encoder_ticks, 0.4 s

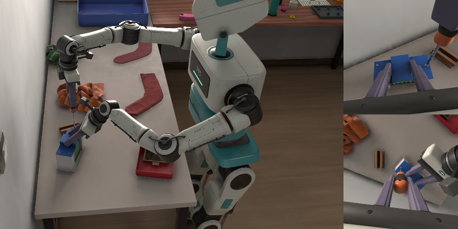R joints 97 13 -84 44 -91 100 -156, 618 -154 264, 0 0 -100, -12 99 0, 31. L joints 65 3 -75 68 -145 60 43, 647 -92 119, 60 -29 -75, -43 -90 0, 48. Torso joints 391. Base. Camera 732 1296 1403, -27 -72 -64, -95 30 7
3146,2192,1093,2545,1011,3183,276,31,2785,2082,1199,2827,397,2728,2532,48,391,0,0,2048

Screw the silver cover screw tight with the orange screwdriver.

3137,2197,1091,2557,1009,3173,288,21,2785,2082,1199,2827,397,2728,2532,41,391,0,0,2048
